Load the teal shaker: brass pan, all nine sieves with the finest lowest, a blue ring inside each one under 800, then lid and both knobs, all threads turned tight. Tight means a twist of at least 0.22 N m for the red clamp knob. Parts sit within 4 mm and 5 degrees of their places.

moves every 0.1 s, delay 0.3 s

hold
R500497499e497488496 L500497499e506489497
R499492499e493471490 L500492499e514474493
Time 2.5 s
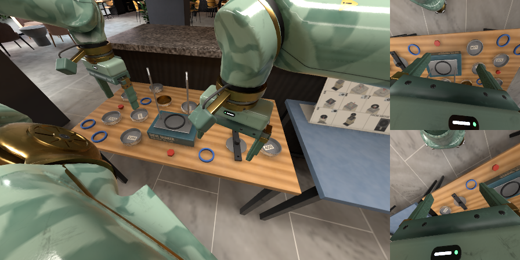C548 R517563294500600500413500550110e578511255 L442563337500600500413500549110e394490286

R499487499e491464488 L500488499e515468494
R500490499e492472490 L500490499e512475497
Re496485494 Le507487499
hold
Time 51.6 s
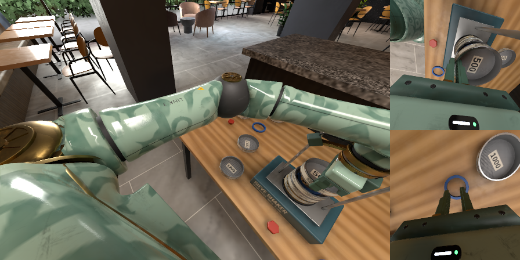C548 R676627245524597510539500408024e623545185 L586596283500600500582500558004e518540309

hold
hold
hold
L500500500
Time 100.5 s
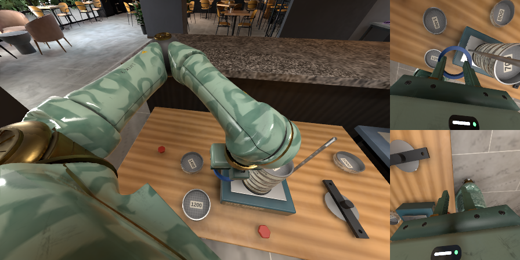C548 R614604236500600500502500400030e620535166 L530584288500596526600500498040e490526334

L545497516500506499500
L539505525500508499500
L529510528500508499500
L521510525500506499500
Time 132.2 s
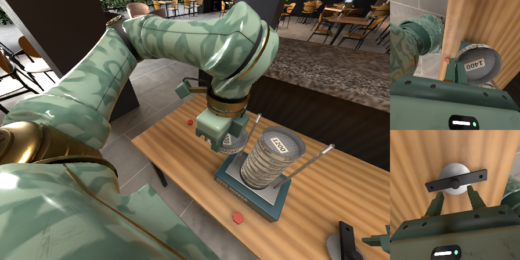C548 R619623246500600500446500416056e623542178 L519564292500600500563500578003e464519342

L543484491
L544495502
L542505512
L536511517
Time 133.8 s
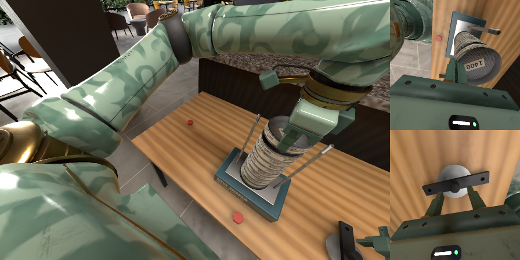C548 R619631245500600500446500416056e623545179 L551564293501600500564499577003e491520333

R500509500 L500505500
R499503499
hold
hold
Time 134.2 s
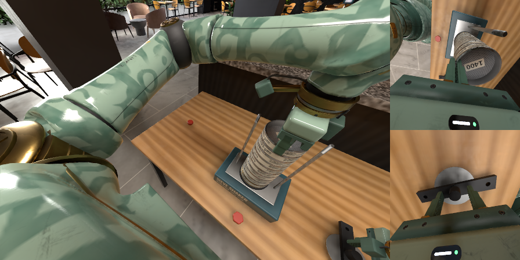C548 R619638245500600500446500416056e623548181 L550567293501600500564500577003e491523333

R500500500500500500460 L500501500500500500515
R500499500500500500460
R500499500500500500460
R500499500500500500475
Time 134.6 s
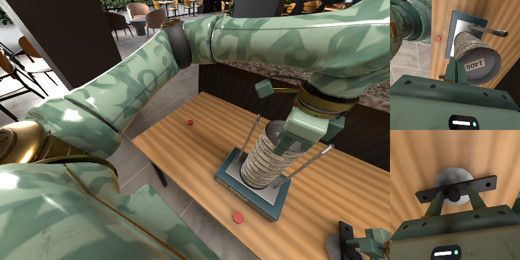C548 R619638245500600500446500416052e623548181 L551567293501600500564500577003e491523333

R500496500 L499497500
R500483501 L499485500
R498466503500499500500e501484495 L497474500500499500540
R493454510500494500500e502478500 L484474503500495500540
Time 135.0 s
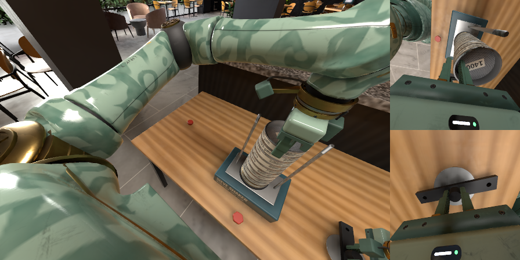C548 R619637245500600500446500416025e623548181 L550566293501600500564500577018e491523333

R488449518500489500500e502478509 L469484507500490500513
R484448525500485500500e502478516 L457497514500485500500
R482449528500483500500e502477520 L451506518500482500500
R482452527500483500500e500476525 L455514523500481501500
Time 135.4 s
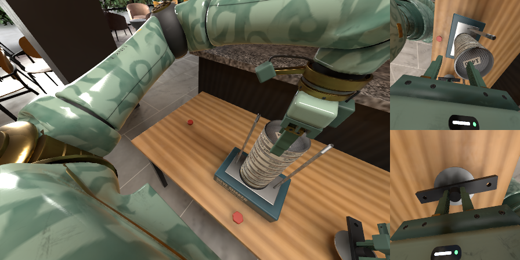C548 R616618250500600500455500411026e623541181 L542558295501600500556499583060e485515334

R483450528500483500500 L462519529499480501500
R483451528500483500500 L472524535499481501500
R483452528500483500500 L477530540500481501500
R483451528500483500500 L481531543500481501500
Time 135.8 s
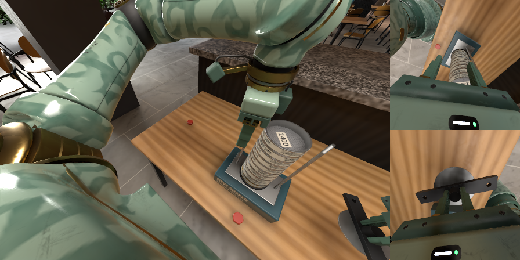C548 R609598261500600500478500403026e623531190 L526564306501600500531500595060e465516341

R483451528500483500500 L483531543500480500500
R483451527500483500500 L484531543501480500500
R483451527500483500500 L484532543501481500500
R482451528501483500500 L483532544500481500500e476524499
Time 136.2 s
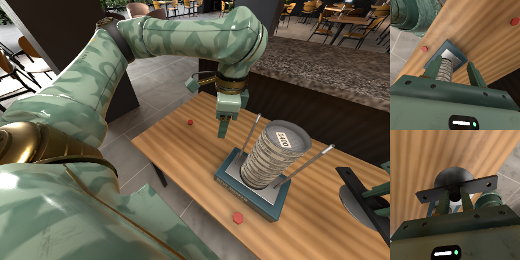C548 R602579273500600499503499400026e621520201 L518577323501600499504501600060e450526344

R482452527501483500500 L483531544500481500500e478523498
R483452527501484500500 L484531543501480500500
R483452527500484500500 L484531543501481500500
R480454526500482500500 L484531543501481500500
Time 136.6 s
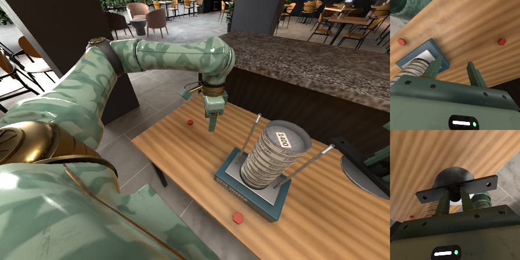C548 R595559284500600500527500404026e614509212 L511591341500600499476501597060e439536344

R475458525500481500500 L484532544500481500500
R467470521501481500500 L484532544501480500500
R461482517501482500500 L484531544501480500500
R458496510501484500500 L484531543501481499500
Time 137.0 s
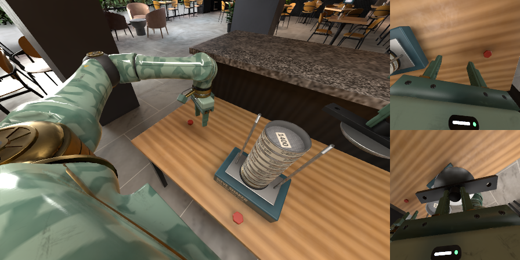C548 R588543294500600499548499412026e603498224 L505602357500600499454501589060e434542343

R457507505500486500500 L485531543501481499500
R457516500500488500500 L485531543501481500500
R459520498500489500500 L486530542501481500500
R465519496500491501500 L488525536501484499500
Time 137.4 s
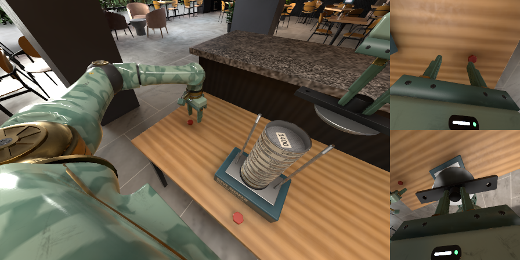C548 R571540299500600500567500426026e596496231 L498616375500600499431500572060e435548342

R472515496500493501500 L492519527501488499500
R483508497 L496510515
L500503505501498500500
hold
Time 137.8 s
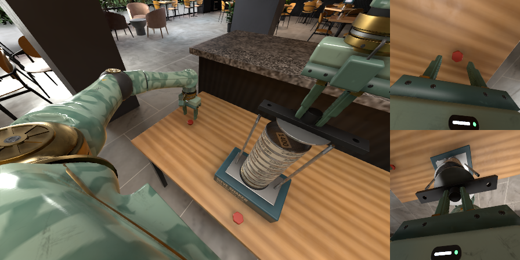C548 R556548298500600500577500436026e594499236 L492627390500600499416500555060e441553342

hold
hold
L500499499
hold
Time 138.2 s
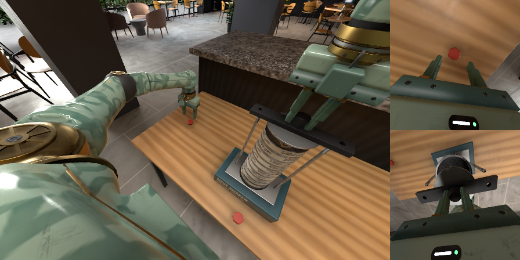C548 R554549298500600500577500437026e593499237 L492628391500600500415500553060e442554343

R500499498
hold
hold
hold
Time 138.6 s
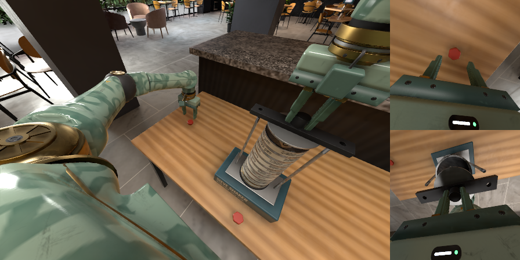C548 R554549297500600500577500436026e594499237 L492628391500600500415500553060e442554343

R506500507500499500500 L500512499
R511502513 L500524499
R510505512500499500500 L500528499
R506507506 L500523500
R502508501 L500520499
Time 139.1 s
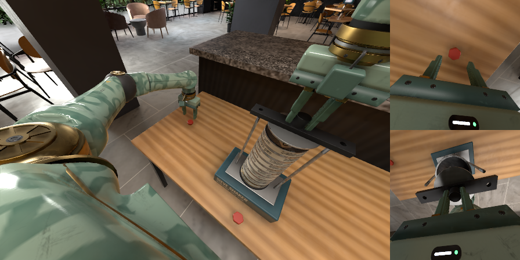C548 R556549300500600500578500437026e593500238 L492631391500600500415500553060e444556343

R500509499 L500517499
R499510499 L500511499
R499510499
R499509498
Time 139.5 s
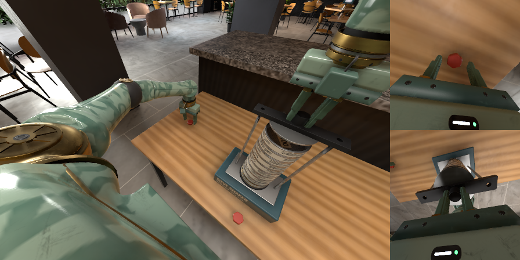C548 R558553302500600500578500438026e594502239 L493642391500600500415500553060e447561341

R500508499
hold
R500501499
hold
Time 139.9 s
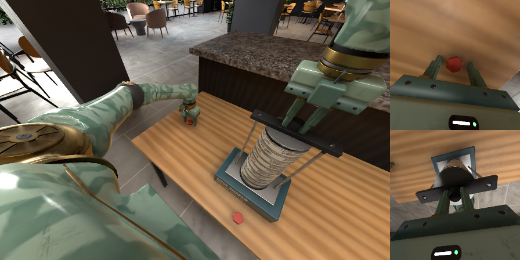C548 R558558302500600500578500438026e595504239 L492643391500600500415500553060e447561341

hold
R500500499500500500521 L500499500500500500460
L500499500500500500460
L500499499500500500460
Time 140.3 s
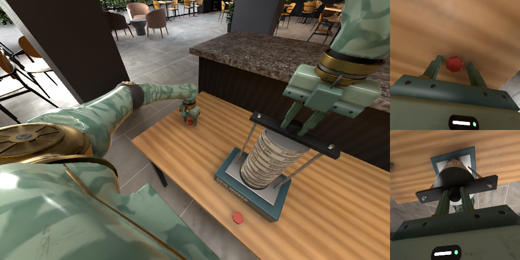C548 R558558302500600500578500438026e595504239 L492643391500600500415500553060e447561341

L500499499500500500490
R499497500 L500497499500500500490
R499486500 L501483499500500500490
R500473498500499500514 L502467497e488481504
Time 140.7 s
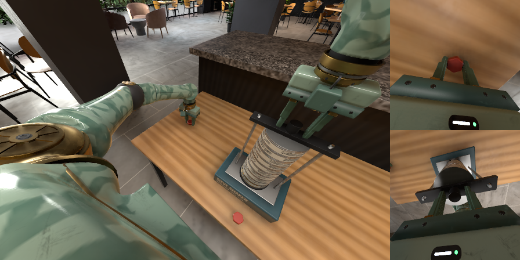C548 R558558302500600500578500438047e595505239 L492643391500600500415500553035e447561341

R500471488500496500500 L507456488500499500500e485475505
R501476476500492500500 L513453478500498500500
R504488462500487500500 L518454471499497500500
R506499451500483500500 L521456468499496500500
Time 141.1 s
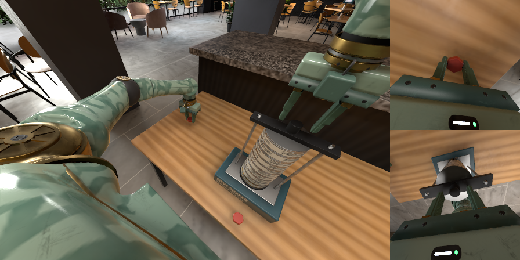C548 R558549300500600500580500439061e594500237 L494631389500600501415500553035e442554342

R509509448500481500500 L523457467499497500500
R512515451500481500500 L522457467499497500500
R517523456499481500500 L522457467499497500500
R522529460499480500500 L522457467499497501500
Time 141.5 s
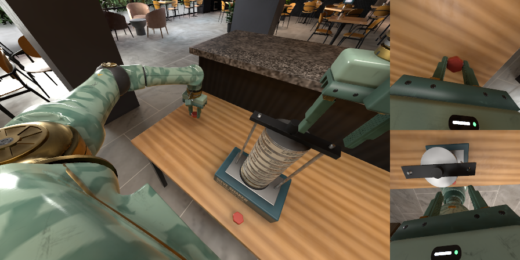C548 R561549280500600501592500461061e603498224 L503611375500600501413500549035e439546343

R525534463499480500500 L522458467499497501500
R526535466499481500500 L522458467500497500500
R522536470499481500500 L522457466500496500500
R517537474499481500500 L522456466499496500500
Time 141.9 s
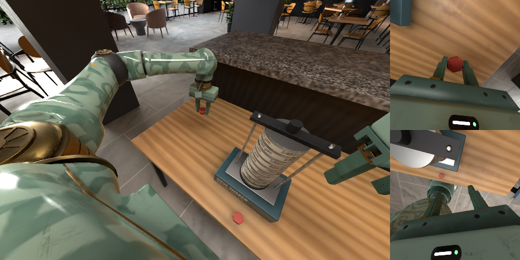C548 R569559266500600501599500485061e614505208 L511596364500600500411500545035e441538344

R509538480500481500500 L522457466499497500500
R501538486500481500500 L522458467499497500500
R491537494500481499500e504514508 L522458467499497500500
R483538500500480499500e501512520 L522457467499497500500
